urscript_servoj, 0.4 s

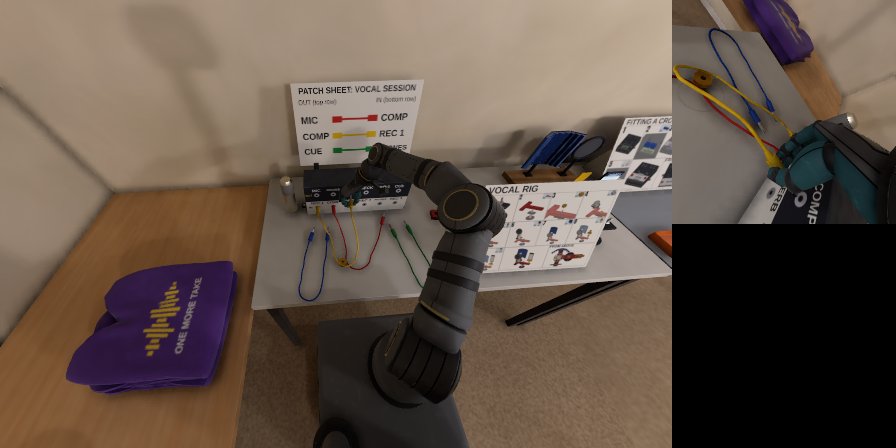R joints 37 54 54 78 -15 57 -86, 557 50 114, 14 -16 -98, -1 99 -16, 9, tips 14 30 104, 17 53 105, 4 51 105. Torso joints 575. Base. Head -5 52. Camera 15 152 701, 61 -5 -79, -9 -100 0
servoj([0.6402, 0.9341, 0.9507, 1.3565, -0.2672, 1.0026, -1.4990])
rq_move(225)
set_thumb([0.014, 0.030, 0.104])
set_index([0.017, 0.053, 0.105])
set_middle([0.004, 0.051, 0.105])
set_torso([0.575])
set_base([0.000, 0.000, 0.0000])
set_head([-0.0854, 0.9090])

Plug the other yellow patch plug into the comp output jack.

servoj([0.6315, 0.9428, 0.9458, 1.3408, -0.2716, 1.0031, -1.4993])
rq_move(255)
set_thumb([0.012, 0.039, 0.101])
set_index([0.018, 0.047, 0.103])
set_middle([0.004, 0.046, 0.103])
